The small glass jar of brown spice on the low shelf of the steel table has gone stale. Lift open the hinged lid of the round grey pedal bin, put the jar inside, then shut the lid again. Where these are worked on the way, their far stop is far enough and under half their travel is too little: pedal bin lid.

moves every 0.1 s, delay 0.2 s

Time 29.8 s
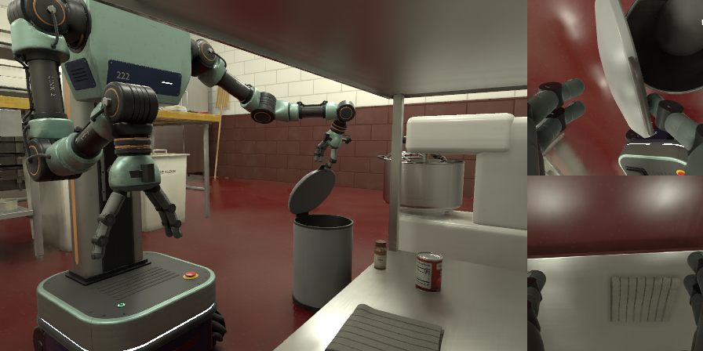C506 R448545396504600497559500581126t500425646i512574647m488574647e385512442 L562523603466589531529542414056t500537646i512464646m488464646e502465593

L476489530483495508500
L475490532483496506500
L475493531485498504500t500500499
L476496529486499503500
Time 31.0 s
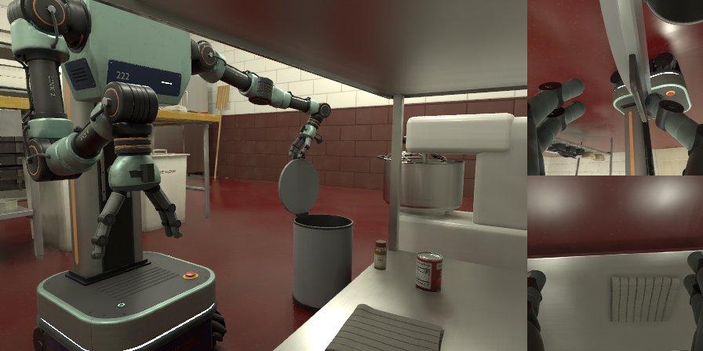C506 R448545396504600497559500581126t500425646i512574647m488574647e385512442 L540518630451586482534500406056t500537646i512464646m488464646e500451601

hold
hold
L498499499
L498499498
hold
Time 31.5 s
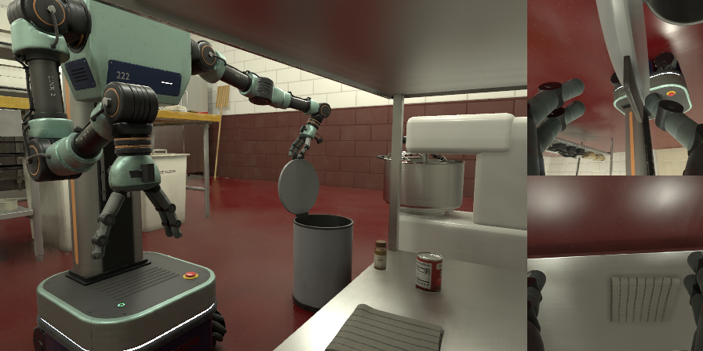C506 R448545396504600497559500581126t500425646i512574647m488574647e385512442 L539518630451586483534500406056t500537646i512464646m488464646e500451602

hold
hold
L504497502502501498500t500509500i500492500m500492500
L510496504504503496500t500513500i500487500m500487500
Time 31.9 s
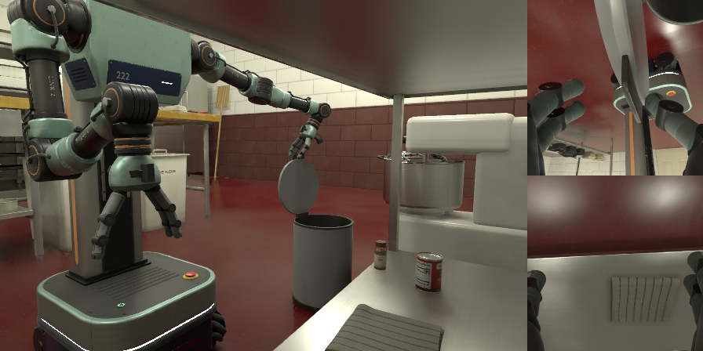C506 R448545396504600497559500581126t500425646i512574647m488574647e385512442 L539518629451586483534500406056t500537646i512464646m488464646e500451602

L519494505506506493500
L526494506508508491500
L532495504509508489500
L535498498509509489500
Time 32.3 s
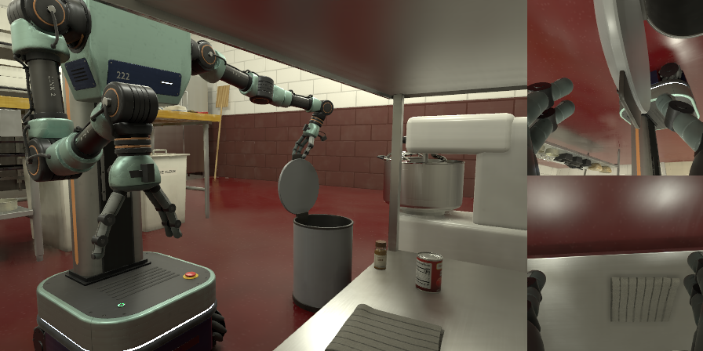C506 R448545396504600497559500581126t500425646i512574647m488574647e385512442 L548516632459591494527506404080t500549646i512452647m488452647e502450600

L537502487507509488500
L539506476505508487500
L536510468503506489500
L534512463501505489500
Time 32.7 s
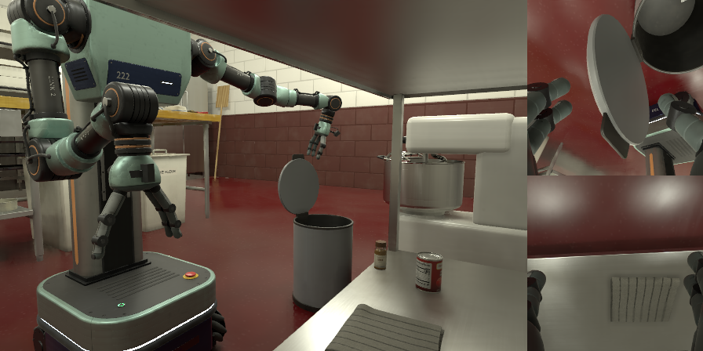C506 R448545396504600497559500581126t500425646i512574647m488574647e385512442 L567518626477597509515513402081t500550646i512451646m488451646e504453597

L531514460500504489500
L527515461499504490500
L526516458498504490500
L524515457498503490500
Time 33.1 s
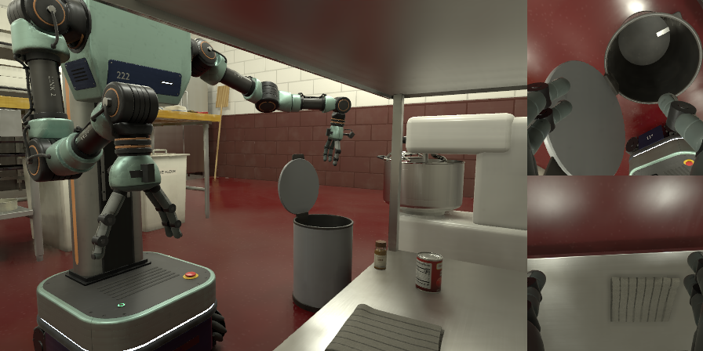C506 R448545396504600497559500581126t500425646i512574647m488574647e385512442 L579524610491599510511511401081t500550646i512451646m488451646e506460591

L524514455498503489500
L523513455498503489500
L522512455498503489500
L521511455498503490500
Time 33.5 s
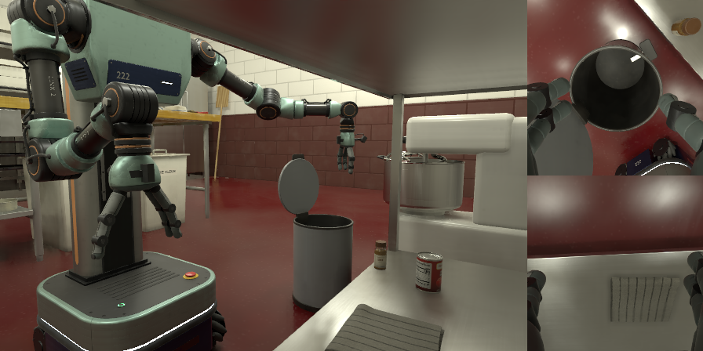C506 R448545396504600497559500581126t500425646i512574647m488574647e385512442 L591531591507600507507507400081t500550646i512451646m488451646e507468584

L521509453498503489500
L520506454497502489500
L518503457497502491500
L516500461498502492500
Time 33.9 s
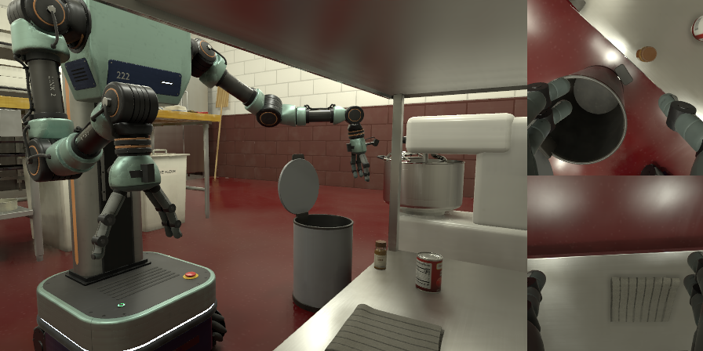C506 R448545396504600497559500581126t500425646i512574647m488574647e385512442 L602536568524597502504502400081t500550646i512451646m488451646e508474575

L512498470499502493500
L507497481499501496500
L503497490
L500498497500500499500
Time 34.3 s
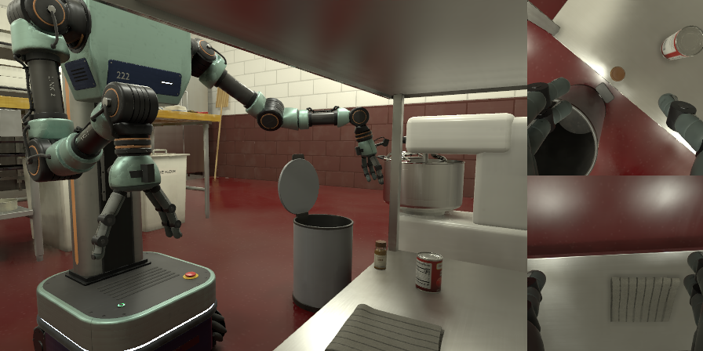C506 R448545396504600497559500581126t500425646i512574647m488574647e385512442 L607536557531595500502500400081t500550646i512451646m488451646e510477568

hold
hold
hold
hold
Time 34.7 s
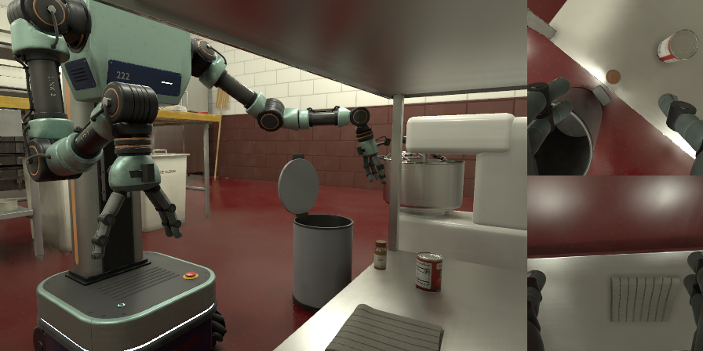C506 R448545396504600497559500581126t500425646i512574647m488574647e385512442 L607536556532595500502500400081t500550646i512451646m488451646e510477568

hold
L499498501
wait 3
R500501500 L499500500
R500505500e501505500 L499504500e501505499
R499510500e501512500 L499509500e501511499
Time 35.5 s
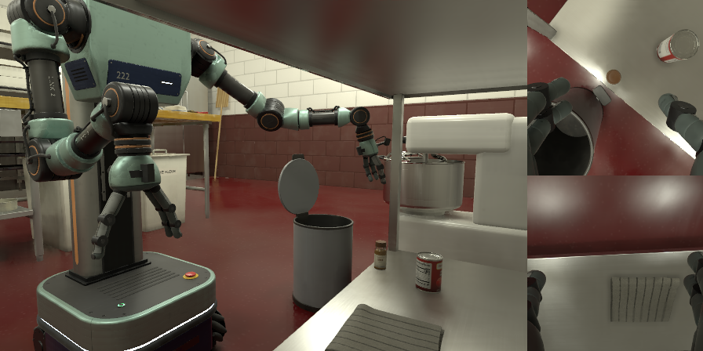C506 R448545396504600497559500581126t500425646i512574647m488574647e385512442 L607536557532595500502500400081t500550646i512451646m488451646e510477568

R499515500e501518500 L499515500e501517499
R499520500e500520500 L500519500e501520498
R499525500e500521501 L499524500e501521497
R499525500e500520501 L499523500e500521497
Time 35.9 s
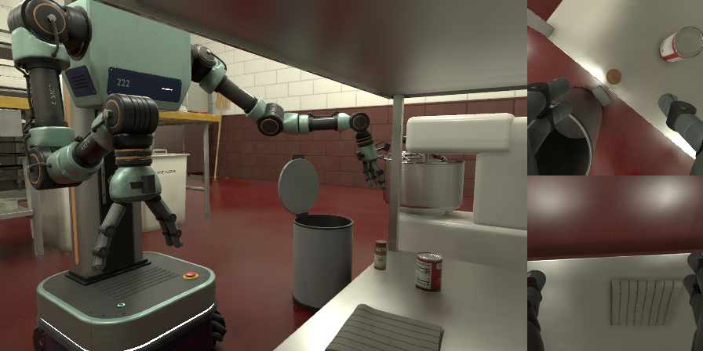C506 R448553396504600497559500581126t500425646i512574647m488574647e385519442 L607545557532595500502500400081t500550646i512451646m488451646e510484567

R500520500e500519500 L499519500e501520498
R500517500e501520500 L499517500e501519499
R500518500e501520499 L499518499e501520499
R499519500e500520500 L499518500e501520499
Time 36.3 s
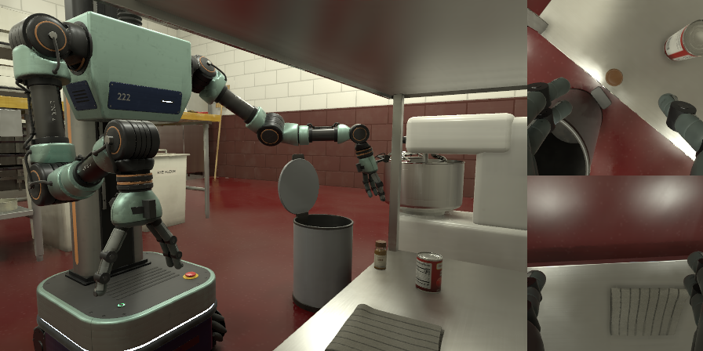C506 R448562396504600497559500581126t500425646i512574647m488574647e385528442 L607553557532595500502500400081t500550646i512451646m488451646e510493567

R499521500e500521500 L499520500e501521499
R499520500e501520500 L499519500e501520499
R500519500e501520499 L499518500e501520499
R500518500e501519499 L499517500e501519499
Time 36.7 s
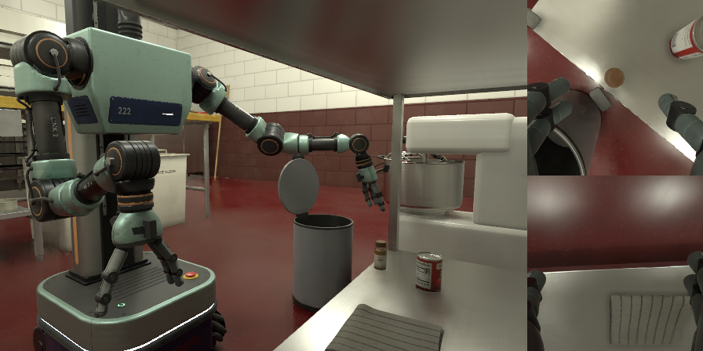C506 R448571396504600497559500581126t500425646i512574647m488574647e385537442 L607563557532595500502500400081t500550646i512451646m488451646e510502567

R499518500e501519499 L499517500e501519499
R499519500e500520499 L499518500e501520499
R500519499e501520499 L499517500e501520499
R500519499e501520500 L499518500e501520499
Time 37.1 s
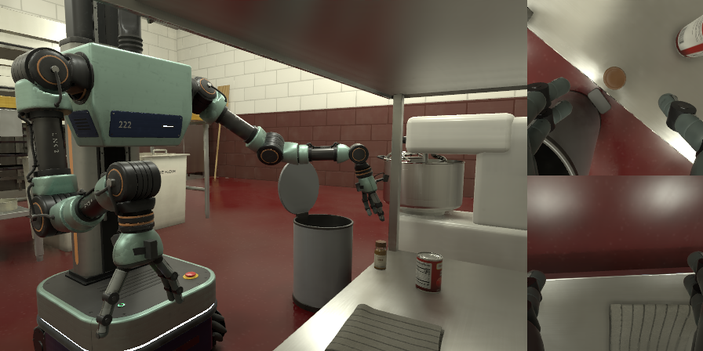C506 R448580396504600497559500581126t500425646i512574647m488574647e385545442 L607571557532595500502500400081t500550646i512451646m488451646e510511567

R499518500e501520500 L500518500e501520499
R499518500e501521500 L500517500e501520499
R499515500e502521499 L499514500e501520501
R499510500e502515499 L499508500e500514501
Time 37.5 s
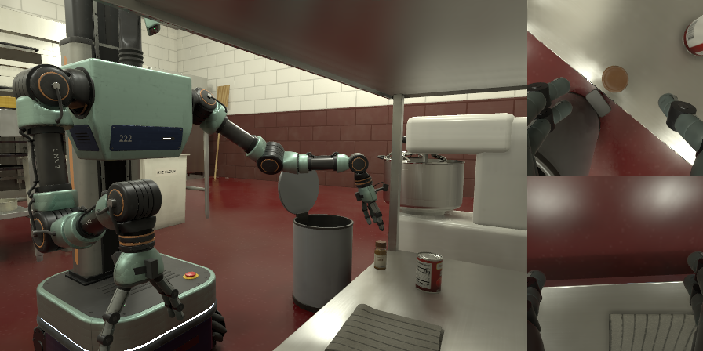C506 R448588396504600497559500581126t500425646i512574647m488574647e385554442 L607580557532595500502500400081t500550646i512451646m488451646e510520567

Re501506500 L499502500e501506500
R500501500
hold
hold
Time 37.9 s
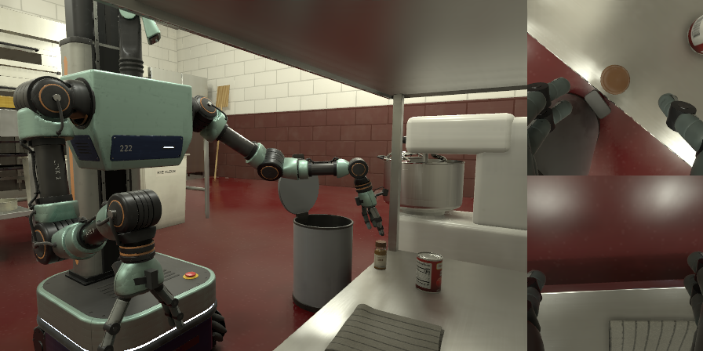C506 R448591396504600497559500581126t500425646i512574647m488574647e385558442 L607582557532595500502500400081t500550646i512451646m488451646e510524568

hold
L502505500t500496500i500504500m500504500
L504511500t500494500i500505500m500505500
L506517500i500505500m500505500
L506521500t500497500i500505500m500505500
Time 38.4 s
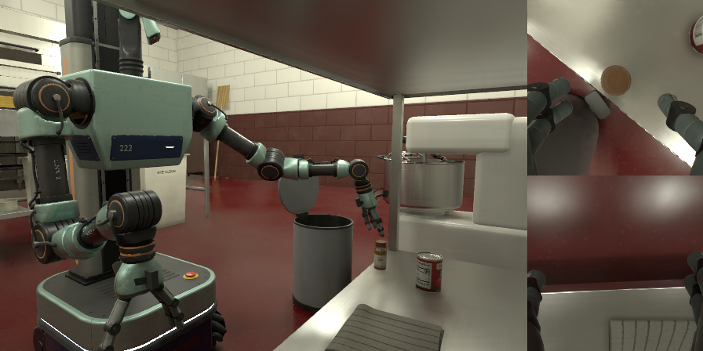C506 R448591396504600497559500581126t500425646i512574647m488574647e385558442 L608586557531595500502500400074t500546646i512455646m488455646e511523566

L506521500i500505500m500505500
L506517500t500499500i500505500m500505500
L505513500t500496500i500505500m500505500
L502509499i500505500m500505500
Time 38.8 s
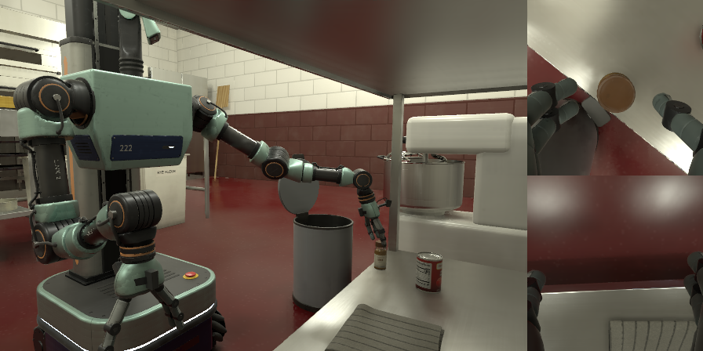C506 R448591396504600497559500581126t500425646i512574647m488574647e385558442 L611594557531595500502500400068t500544646i512459646m488459646e515520558

L500504499t500495500i500505500m500505500
Lt500495500i500505500m500505500
Lt500495500i500505500m500505500
Lt500495500i500505500m500505500
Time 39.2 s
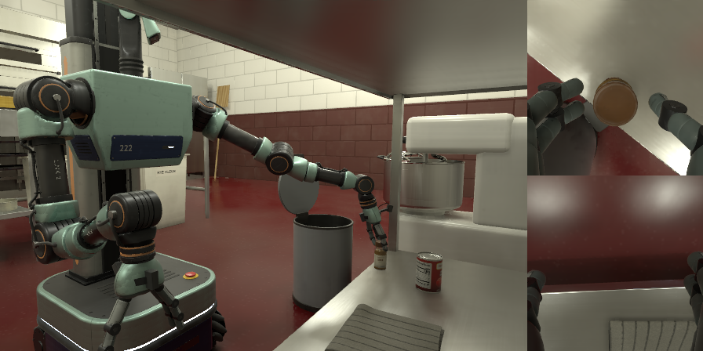C506 R448591396504600497559500581126t500425646i512574647m488574647e385558442 L612597557532595500502500400056t500538646i512465646m488465646e517517554

Lt500495500i500505500m500505500
Lt500495500i500505500m500505500
Lt500495500i500505500m500505500
Lt500494500i500505500m500505500
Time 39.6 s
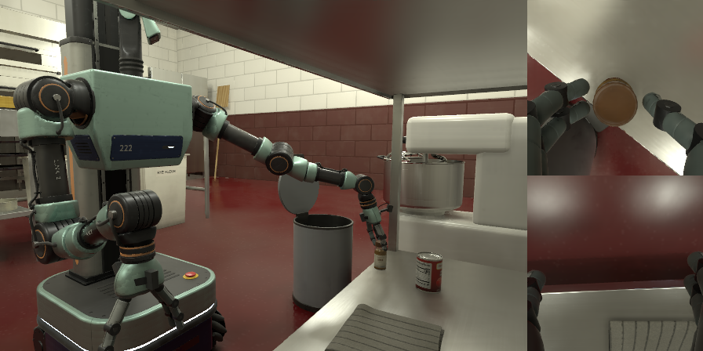C506 R448591396504600497559500581126t500425646i512574647m488574647e385558442 L612597557532595500502500400046t500533646i512470647m488470647e517517554

Lt500494500i500505500m500505500
Lt500494500i500505500m500505500
Lt500494500i500505500m500505500
Lt500499500i500505500m500499500
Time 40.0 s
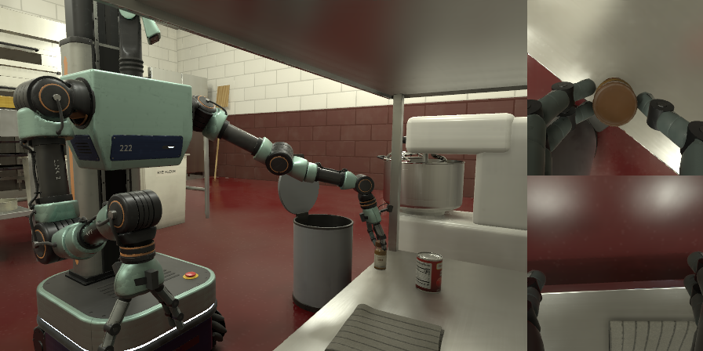C506 R448591396504600497559500581126t500425646i512574647m488574647e385558442 L612597557532595500502500400034t500527646i512476647m488475647e517517554

Lt500494498i500503499m500504499
Lt500485495i500510497m500511497
Lt500477491i500516494m500518494
Lt500482494i500513496m500514496
Lt500482494i500514496m500515496
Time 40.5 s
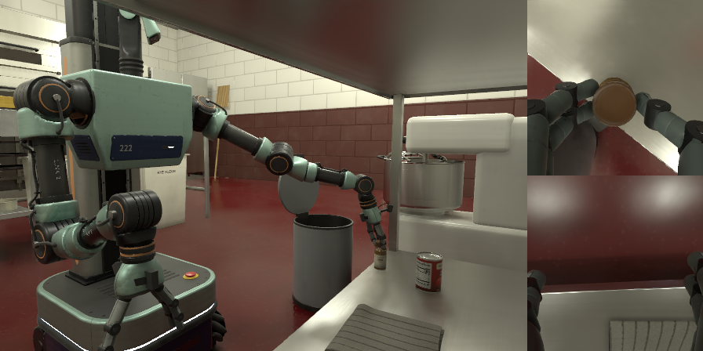C506 R448591396504600497559500581126t500425646i512574647m488574647e385558442 L612597557532595500502500400031t500524645i512478646m488476647e517517554

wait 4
L500497500
hold
hold
hold
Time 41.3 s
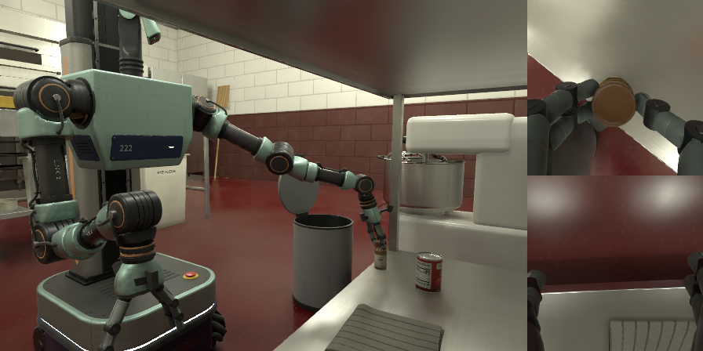C506 R448591396504600497559500581126t500425646i512574647m488574647e385558442 L612597557532595500502500400030t500524645i512478647m488476647e518517554

hold
L498490500
L497482500
L494474501500499501500
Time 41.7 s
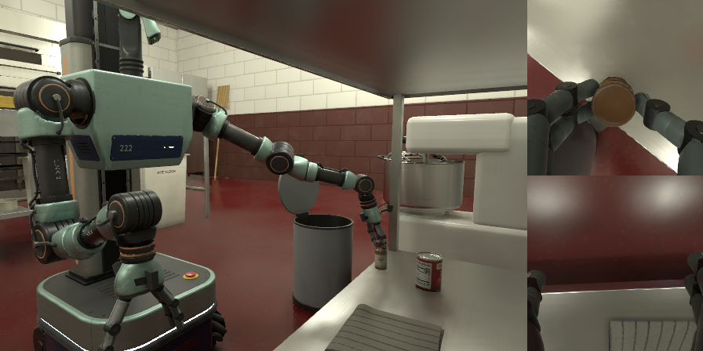C506 R448591396504600497559500581126t500425646i512574647m488574647e385558442 L612596557532595500502500400030t500524645i512478647m488476647e516518555

L491466502t500481493i500515495m500516495
L486458505501498502500t500479492i500516494m500518494
L483454508502497504500t500477491i500518493m500520493
L482450512502496506500t500476490i500519493
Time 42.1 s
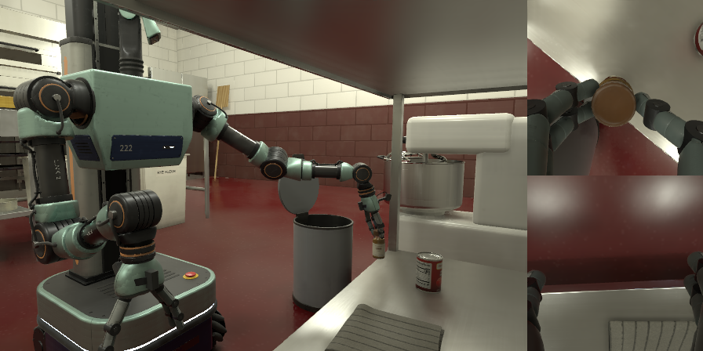C506 R448591396504600497559500581126t500425646i512574647m488574647e385558442 L608582558530595502504501400030t500524645i512478646m488476647e511522566

L481451515502495507500
L478453519503493509500
L475460522504492510500
L474470524504492511500
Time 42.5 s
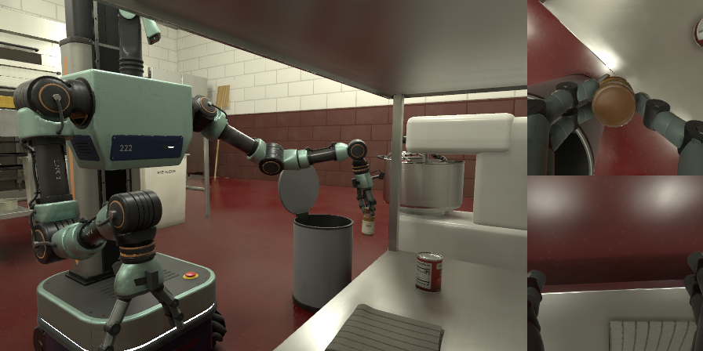C506 R448591396504600497559500581126t500425646i512574647m488574647e385558442 L598560565518598509512506401030t500524645i512478646m488477647e510517576

L472481526505492512500
L470497528506492513500
L470510529506491514500
L470521529505491514500
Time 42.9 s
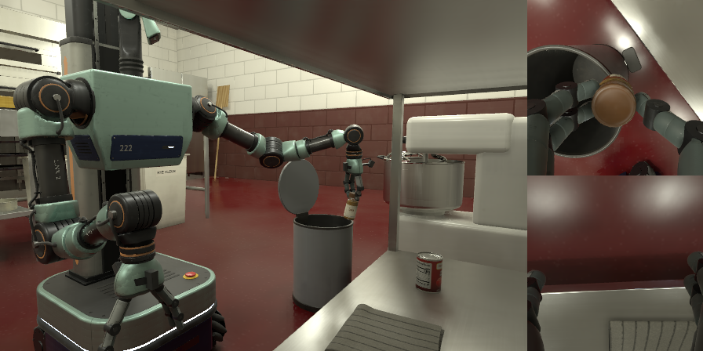C506 R448591396504600497559500581126t500425646i512574647m488574647e385558442 L587554575502599516521516403030t500524645i512478646m488477647e510512582

L471529527505492512500
L472535524505493510500
L475538521504494509500
L476541518503494508500
